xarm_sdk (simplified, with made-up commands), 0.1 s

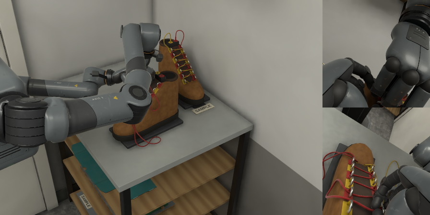R 624 44 181, 49 -4 -87, -79 42 -46, 0, tips 17 38 108, 24 52 110, 6 44 64, -13 42 57. L 627 64 178, 28 -91 -31, -86 -9 -50, 3, tips 17 -32 108, 25 -60 109, 6 -44 75, -13 -40 66. Base. Camera -100 -944 951, 51 64 -58, 78 -62 0
right.set_servo_cartesian([623.8, 44.4, 180.9, -152.4, 9.8, -112.8])
right.set_gripper_position(0)
right.move_thumb(16.5, 38.2, 107.6)
right.move_index(24.3, 51.6, 109.9)
right.move_middle(5.6, 44.5, 63.9)
right.move_ring(-13.5, 42.2, 57.4)
left.set_servo_cartesian([627.3, 63.6, 177.7, -122.0, -53.8, -136.4])
left.set_gripper_position(28)
left.move_thumb(17.2, -32.4, 107.5)
left.move_index(25.2, -60.4, 108.8)
left.move_middle(5.6, -43.7, 74.8)
left.move_ring(-13.1, -40.5, 66.4)
base.move(0.0, 0.0, 0.0)

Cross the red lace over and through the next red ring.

right.set_servo_cartesian([624.1, 45.4, 180.6, -152.3, 9.7, -112.9])
right.move_thumb(18.7, 45.9, 103.8)
right.move_index(24.3, 44.4, 104.9)
right.move_middle(5.6, 44.5, 63.8)
right.move_ring(-13.3, 42.2, 57.3)
left.set_servo_cartesian([627.6, 58.7, 178.5, -122.0, -53.8, -136.3])
left.set_gripper_position(27)
left.move_thumb(17.1, -32.5, 107.5)
left.move_index(25.0, -59.9, 109.0)
left.move_middle(5.6, -43.7, 74.9)
left.move_ring(-13.2, -40.5, 66.5)
